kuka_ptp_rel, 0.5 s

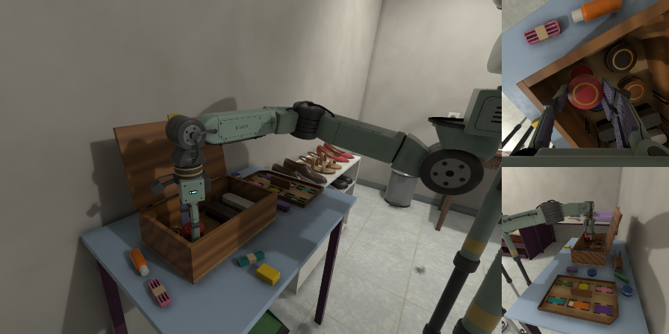R joints -3 101 -95 75 -78 89 14, 685 398 93, -1 -1 -100, 90 -44 0, 55. Torso joints 614. Base. Camera 263 700 456, 58 -73 -36, -77 -63 3

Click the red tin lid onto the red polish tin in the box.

PTP_REL {A1 -0.20, A2 -1.55, A3 -1.13, A4 0.77, A5 -0.99, A6 -1.96, A7 2.30}
GRIP(47.1)
